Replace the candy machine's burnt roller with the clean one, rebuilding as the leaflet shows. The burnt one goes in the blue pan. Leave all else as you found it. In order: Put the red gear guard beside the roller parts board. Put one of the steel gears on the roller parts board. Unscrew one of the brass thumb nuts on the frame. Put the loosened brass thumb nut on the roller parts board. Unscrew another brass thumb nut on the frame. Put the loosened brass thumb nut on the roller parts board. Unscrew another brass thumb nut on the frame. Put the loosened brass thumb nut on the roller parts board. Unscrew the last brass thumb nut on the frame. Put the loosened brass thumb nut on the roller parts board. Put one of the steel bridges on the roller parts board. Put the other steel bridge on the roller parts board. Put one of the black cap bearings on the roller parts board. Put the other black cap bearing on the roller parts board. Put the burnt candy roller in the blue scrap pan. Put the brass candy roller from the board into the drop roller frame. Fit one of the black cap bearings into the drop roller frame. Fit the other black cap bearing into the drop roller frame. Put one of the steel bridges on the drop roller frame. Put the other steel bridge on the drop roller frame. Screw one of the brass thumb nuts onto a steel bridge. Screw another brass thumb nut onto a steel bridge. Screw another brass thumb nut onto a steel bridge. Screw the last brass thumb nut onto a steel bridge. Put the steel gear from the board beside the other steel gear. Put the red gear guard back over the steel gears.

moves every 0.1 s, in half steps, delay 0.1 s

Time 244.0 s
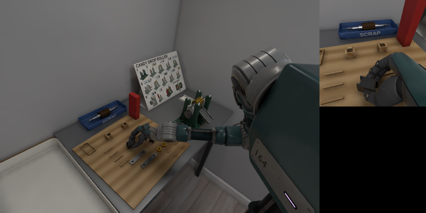C537 R486666392445582482466498594018t515530624i524562625m506562625r490543556l478542551e601611364

R499514497e497500505
R499508497e498500508
Re499500506
hold
hold
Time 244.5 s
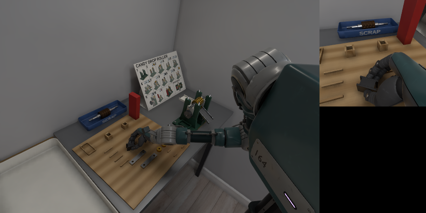C537 R486668392444581483466497594018t515530624i524562625m506562625r490543556l478542551e601611363

hold
hold
hold
R500500500
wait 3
Rt501509498i499496499m500495498
R499500497t499500500i500499500m500499500
Rt500499500i500501500m500501500
Rt500499500i500502500m500502500
Rt500499500i500502500m500502500
Rt500498500i500503500m500503500
Rt500493500i500507500m500508500r500498504l500499503
Rt500495500r500499504
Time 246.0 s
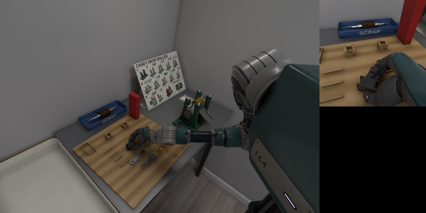C537 R486668392444581483466497594024t515527624i524565626m507565626r490543556l478542551e601611364

Rr500498507l501498506
Rl500499503
Rr500500503l500500503
Rr500500502l500500502
Rr500500502
hold
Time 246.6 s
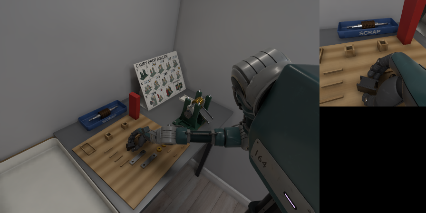C537 R486668392444581483466497594036t515521624i524572626m507572626r490541565l478540558e600611364

R498496499502500497500r500500502l501500501
R498490499504500493500
R493486496508500479500l500500501
R490488494513500463500
R485490494517500447500e430512547
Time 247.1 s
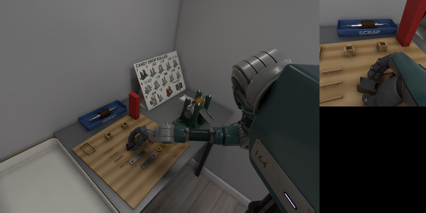C537 R485667392452587486466497594036t515521624i524572626m507572626r490541566l479539559e599611365

R485494491519500437500e406516544
R485494491521500438500
R488494493516500449500
R493496496510498467500
hold
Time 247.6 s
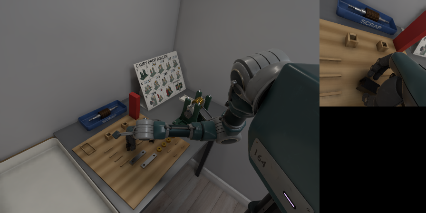C537 R483666391496600500466499594036t515521624i524572626m507572626r490541566l478539559e579615373

hold
hold
R501498498
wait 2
R501502498500502500500t500505500i500494500m500494500
R502504497
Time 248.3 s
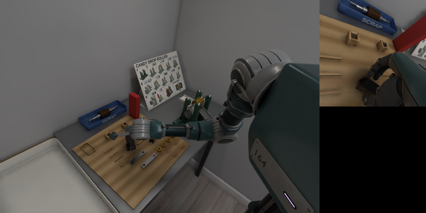C537 R483666391500600501465499594035t515522624i524571626m507572626r490541566l478539559e576616374

R502506497i500494500m500494500
Rt500504500i500494500m500494500
Rt500504500i500494500m500494500
R501500498t500504500i500493499m500494499
Rt500503499i500497499m500498499
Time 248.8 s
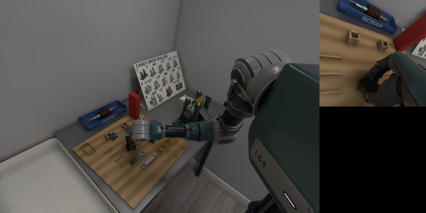C537 R483667391500600501466499594020t515527625i524562626m507563626r490541566l478539559e576616373

Rt501511497i499495498m499496498r500500498l501500499
Rt502518494i498493497m499493496r500500497l501500497
R501498498t502520494i498491497m499492496
R501484498i498490497m500491497r500500497l501500497
R503464499r500500497
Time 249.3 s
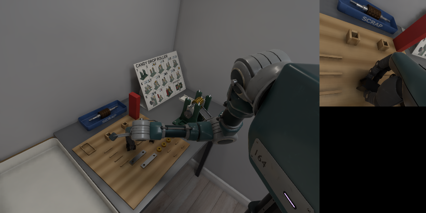C537 R483667391500600501466499594018t515529624i523562625m506562625r490541564l479540557e576616373

R510442506500504500500r500500497l500500498
R521428515500508500500m499491496r500500497l500500498e508488521
R545426534500516500500
R569430553500522500500i499490497r500501497l500501498
R588434567501528498500
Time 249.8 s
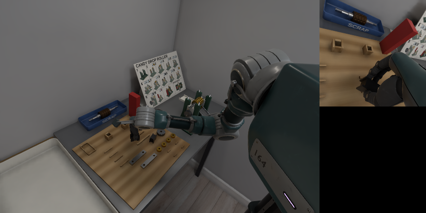C537 R491650398500600500475500597018t515529624i523561626m506561625r491541559l479540553e581613377

R595432571501530498500
R596432573500532500500r499501498l500501499e557476510
R596432573500534500500e553474508
R595432575501534498500e545476506
R596432573501532498500e540478503
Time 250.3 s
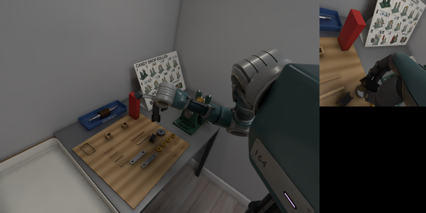C537 R513634414499600500500500600018t515528624i524561626m506561625r490542556l478541551e592608378

R596434573501532498500e535480504
R595436575501532498500e529482506
R598446577501532498500e528482503
R602460579501534498500e530482501
R604478583500534500500e530484497
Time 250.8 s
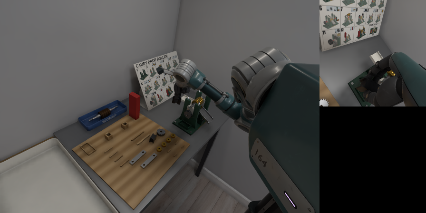C537 R538619433500600501527499596018t515528624i524561626m506561625r490542556l478541551e601603379

R606492584502534501500e526484495
R608498585503532499500e523486497
R609498583501532498500e518484506
R604500583501532498500e511482513
R597502579501530498500e508482518
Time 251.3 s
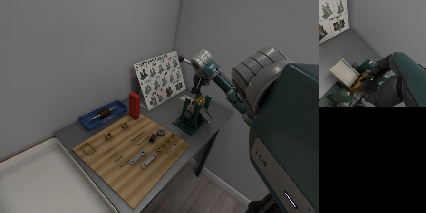C537 R568617457500600500556500583018t515528624i524561626m506561625r490542556l478541551e608599379

R579508563503524499500e504486516
R557516545503518499500
R531532523
R511540509501504498500
R500532500
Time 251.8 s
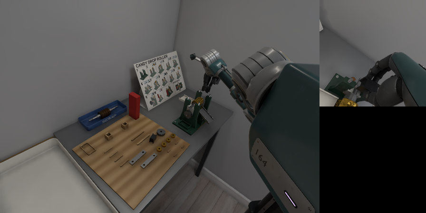C537 R581622467500600501566500575018t515528624i524561626m506561625r490542556l478541551e609597380

hold
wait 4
R498498496
hold
R498496496
hold
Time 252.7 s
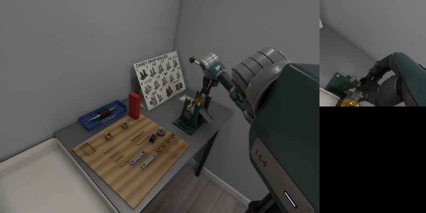C537 R581624467500600501566499575018t515528624i524561626m506561625r490542556l478541551e608598379

R497498498
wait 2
R498504499500502500500
R499508502500504500500
R497512501
R498510499
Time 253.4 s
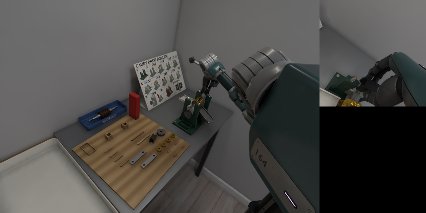C537 R581625468500600501567500574018t515528624i524561626m506561625r490542556l478541551e608599379

R499506497t501519495m500492497r500501499
hold
hold
hold
R498514496
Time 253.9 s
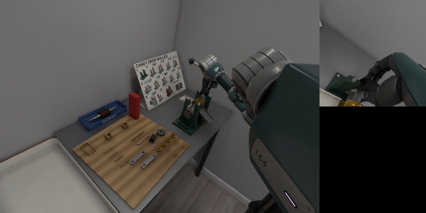C537 R581627468500600501568499574018t515529624i524561626m507562626r490543556l478541551e607599379

R498530496
R498534496
R497526498
R497514498
hold
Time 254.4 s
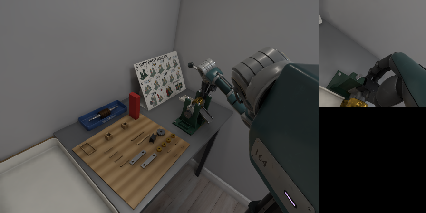C537 R581633468500600501568499573018t515529624i524561626m507562626r490543556l478541551e607601378

hold
hold
hold
R499498497t500509497i499495498m500496498
R499496497t501500500i500499500m500499500
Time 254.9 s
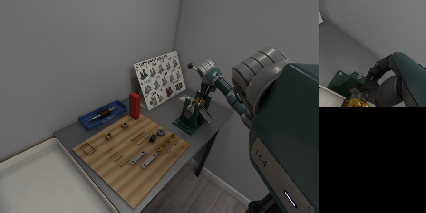C537 R581634468500600501568499574018t515529624i524561626m507562626r490543556l478541551e606601377

Rt500499500i500501500m500501500
Rt500499500i500502500m500502500
Rt500499500i500502500m500502500
R498494496t500498500i500503500m500503500
R498476496t500494500i500508500m500507500r500500503l500499502
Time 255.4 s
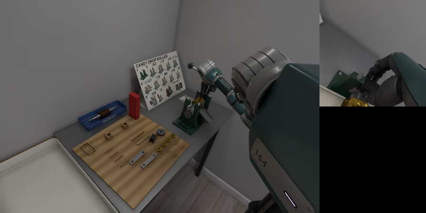C537 R581633468500600501568499574023t515526625i524564626m507565626r490543556l478541551e606601377

R498456496t500496500r500499504l500498505
R494442494501496498500t500498500r500498507l500499504e509480517
R487442487500492500500i500501500e512480514
R471458474500482500500r500501503l501500502
R453480458500470500500m499500500r500500502
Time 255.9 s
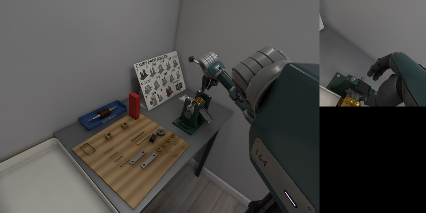C537 R580622466500600501565499576034t515522625i524572626m507571626r490541563l478540556e608598379

R432496439500454500500r500500502l500500502
R417500425500444500500l500500502
R407500414500436500500r500499501e524498468
R402500411500432500500r500499501e524494475
R400500410500432500500l501499501e520492482
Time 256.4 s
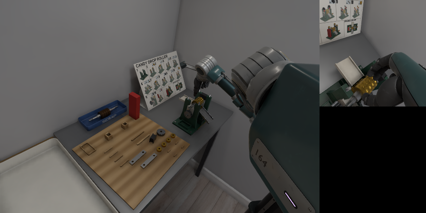C537 R561621450501600501526499597034t515522625i524571626m506571626r490540565l478540559e613599372

R400502410500432500500e513492489
R399512412499430502500e510492494
R402528414499428502500e508492498
R408550420499430502500
R415568424499430502500
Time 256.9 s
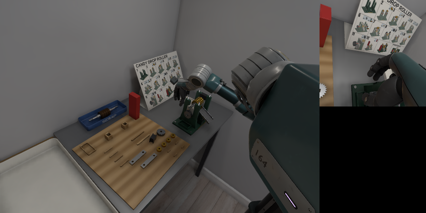C537 R536625429501600502467499594034t515522625i524571626m506571626r490540566l479539560e617597369

R419580429500430500500
R421582430500432500500
R424582432499434502500
R428580437499438502500
R445580451499452502500
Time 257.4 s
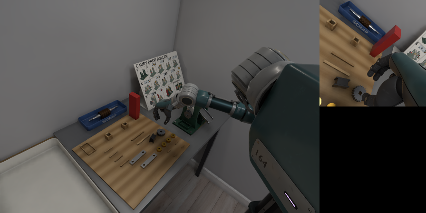C537 R516644412500600501420500560034t515522625i524571626m506571626r490540566l479539560e616596372

R461580468500466500500
R481572482500482500500
R491558492
R499534497
hold
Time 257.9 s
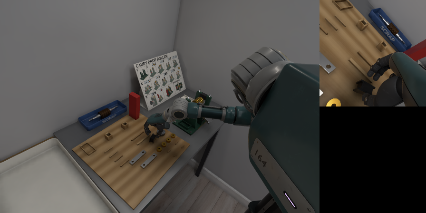C537 R510662406501600501409500542034t515522625i524571626m506571626r490540566l479539560e611598376

hold
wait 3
R500500500
hold
hold
R499500497
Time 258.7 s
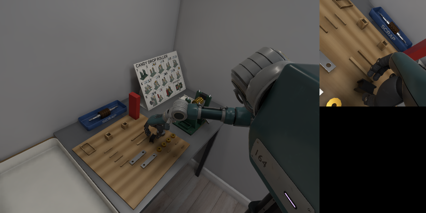C537 R510662406500600501409500542034t515522625i524571626m506571626r490540566l479539560e610599376

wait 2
R500514500500496500500
R502524501500494500500
R502522504500494500500
hold
R499500497
hold
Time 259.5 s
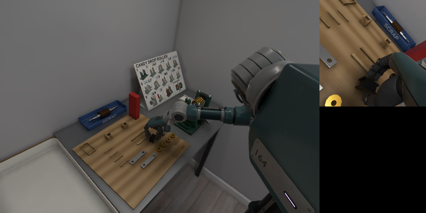C537 R510666407500600501408500539034t515522625i524571626m506571626r490540566l479539560e610598377

hold
hold
R498502499t500504500i500495500m500496500
Rt500506500i500493500m500493500
R499504497i500493499m500494499
Rt500505500i500493499m500493499
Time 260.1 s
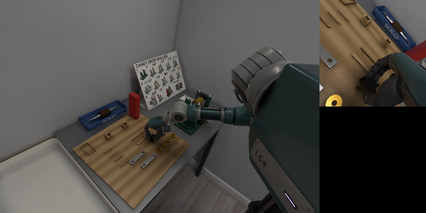C537 R510666407500600501408500539027t515525625i524567626m506568626r490540566l479539560e610598377

R499502497t500505500i500494500m500494500
Rt500501500i499500500m500499500
Rt501508498i499498499m500498499r500500499l500500499
Rt501516495i499495498m500495497r500500497l500500498
Rt502520493i499491497m500492496l501500497
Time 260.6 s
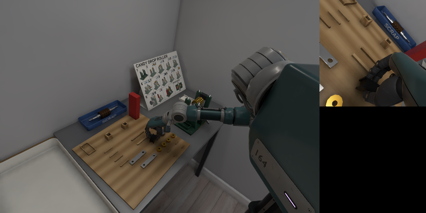C537 R510666407500600501408500539020t515528625i524563626m506563626r490540566l479539559e610598377

R499498497t501518494r500500497
R499484497t501518494i498489497m499490496r500500497l501501497
R501466498r500500497
R503444502500506500500r500500497l500500498
R510430506500514500500r500500497l500500498e517482503
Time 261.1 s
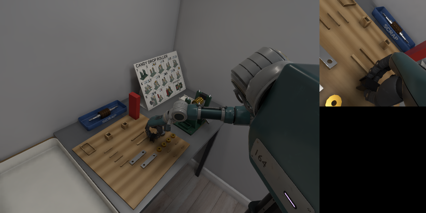C537 R510664407500600501408500539018t515530624i524562626m506563625r490540561l479540555e611597378

R523426516500530500500
R539428528500550500500
R556424543500570500500r500501498l500501498
R568414550500582500500
R572408555501590498500
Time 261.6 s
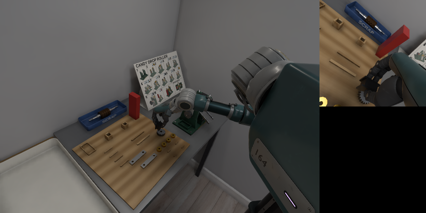C537 R518646413500600500425499567018t515530624i523562626m506563625r490540558l479540552e615598370

R574406556501594498500r499502499l500501499
R575408558501596498500
R578414560501596498500e447526531
R587434565499596497500e449518542
R593458571499594497500
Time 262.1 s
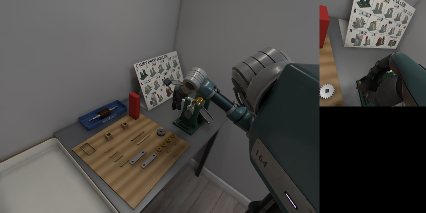C537 R537623427499600501496499600018t515530624i523562626m506563625r490542556l478541551e608606366

R590482568499584497500
R578494560501572498500
R560508545501554498500
R540518531501538498500
R520532517501520498500e496502500
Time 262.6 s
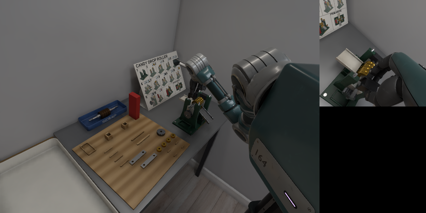C537 R558618442499600501559500581018t515530624i523562626m506563625r490542556l478541551e599609372

R508540507501510498500
R503530499
R499512497500500500500
hold
hold
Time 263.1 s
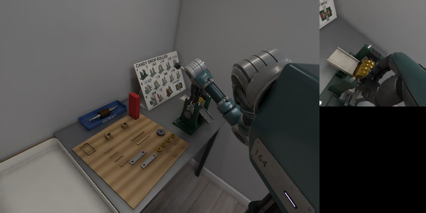C537 R561625445500600501567499575018t515530624i523562626m506563625r490542556l478541551e598610370

hold
R498504499500504500500
R498508499500506500500
R498512499
R498512499
hold
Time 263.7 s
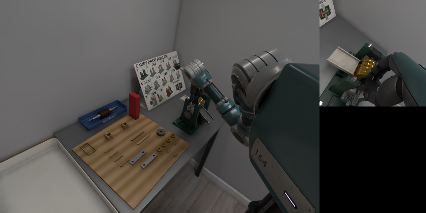C537 R561626445500600501569499573018t515530624i523562626m506563625r490542556l478541551e597610370

R499502497
hold
hold
hold
R499514497
R499530497
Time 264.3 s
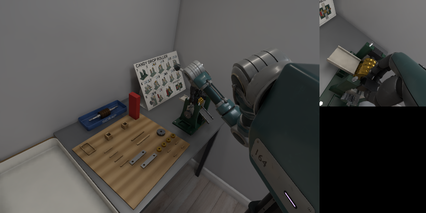C537 R561627445500600501568499573018t514530624i523562626m506563625r490542556l478541551e597611369

R499534497
R499526497
R498514496
R498506496
hold
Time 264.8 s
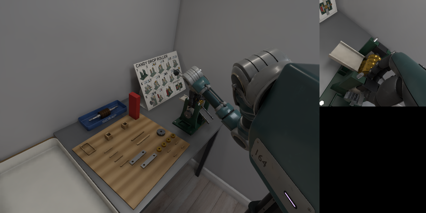C537 R561634445500600501568499573018t514530624i523562626m506563625r490542556l478541551e597612366

hold
R499500497t501509498i500495498m500495498
R499498497t499500500i500499500m500499500
Rt500499500i500501500m500501500
Rt500499500i499502500m500502500
Rt500499500i500502500m500502500
R499494497t500498500i500503500m500503500
R498478499t500493500i500508500m500507500r500500503l500499503
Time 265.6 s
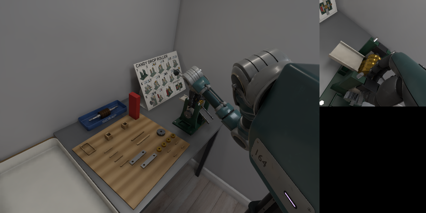C537 R561634445500600501568499573023t514527624i523565626m506565625r490542556l478541551e597612366

R498458499t500495500r500499504e502490524
R494444494500498500500t501497500r501497504l501498506e503486530
R489440487500492500500i500501500r500499505l500499504
R473458470500482500500r500500504l500500503
R458480454501472498500r500501503l500500502
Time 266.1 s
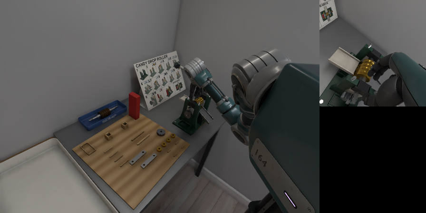C537 R560623444500600501566499575035t515522624i523572626m506572625r490540562l478539557e598610371

R437496434501460498500r500500502
R423502422500450500500r500500502l501500501e514502480
R415514412500442500500l501500501e518498478
R411528410500440500500r500500501e521498476
R413542411499438502500e532482493
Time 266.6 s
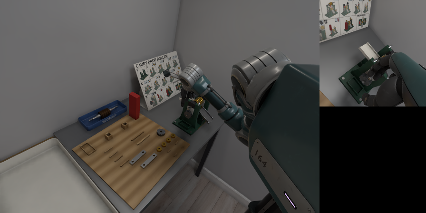C537 R542623426501600502531498595035t515522624i523572626m506572625r490540566l479539559e601610367

R415552412497438501500e535474507
R418558414497438501500e527478509
R416560415499440502500e510490506
R416560415499440502500
R416560415500438500500
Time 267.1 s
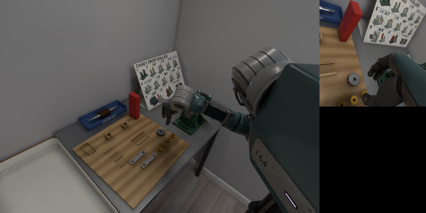C537 R521637405500600501480499598035t515522624i523572626m506572625r490540566l479539559e607606366

R417560416500438500500e481510505
R417558416499438502500
R421556418499442502500
R428556425499446502500
R443562443499458502500
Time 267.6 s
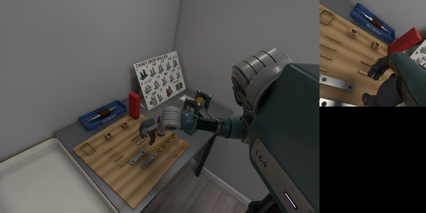C537 R501651385501600501434499575035t515522624i523572626m506572625r490540566l479539559e601608369

R461568460499472502500
R480566479500486500500e486506503
R493554491500494500500
R500532500
R501514498499500502500
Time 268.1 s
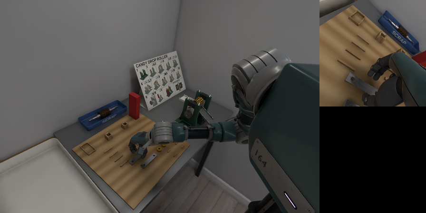C537 R494666378501600501421500562035t515522624i523572626m506572625r490540566l479539559e596610371

hold
R501500498
hold
R498504499t500505500i500494500m500495500
R498512496
R496518495t500505500i500494500m500495500
